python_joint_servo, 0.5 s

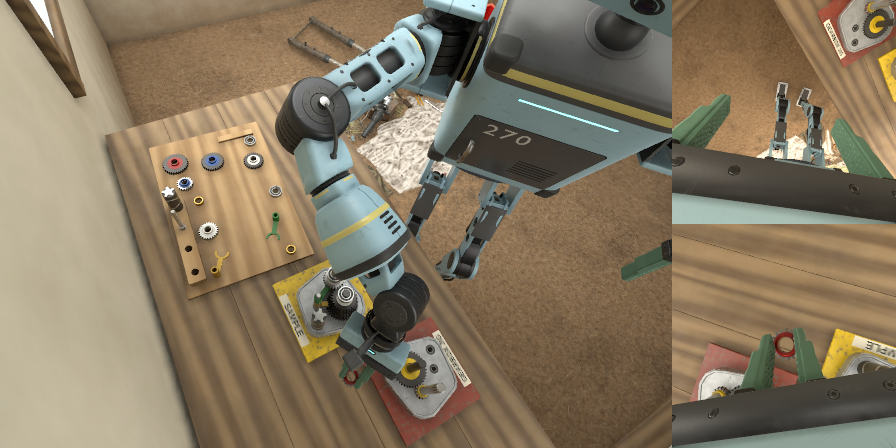R joints 115 29 -115 89 -117 60 84, 629 -187 917, 49 -10 -87, -20 -98 0, 22. L joints 119 40 -66 113 110 -114 79, 395 177 1181, 0 0 -100, 0 -100 0, 110. Torso joints 460. Base. Camera 724 -252 1624, -47 -9 -88, -34 93 9
right.servo_j([2.006, 0.509, -2.012, 1.545, -2.039, 1.047, 1.462])
right.gripper.move(0.022)
left.servo_j([2.084, 0.691, -1.159, 1.965, 1.914, -1.989, 1.377])
left.gripper.move(0.110)
torso.move(0.460)
base.move(0.000, 0.000, 0.000)

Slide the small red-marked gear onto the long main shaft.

right.servo_j([2.031, 0.234, -1.944, 1.398, -1.930, 1.342, 1.816])
right.gripper.move(0.000)
left.servo_j([2.089, 0.692, -1.156, 1.965, 1.918, -1.991, 1.378])
torso.move(0.459)
